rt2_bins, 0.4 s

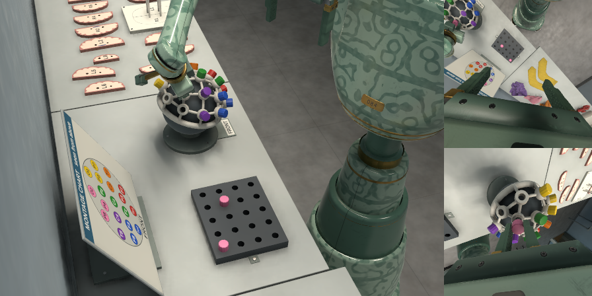R 346 -449 1035, -46 -27 -84, -24 -88 41, 23. L 405 -74 1413, 0 0 -100, 0 100 0, 110. Base. Camera 1180 427 1959, -55 -48 -69, -67 74 2

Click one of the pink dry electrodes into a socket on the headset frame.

0 118 122 110 128 128 128 227 128 128 128 128 128 128 0 128 128 128
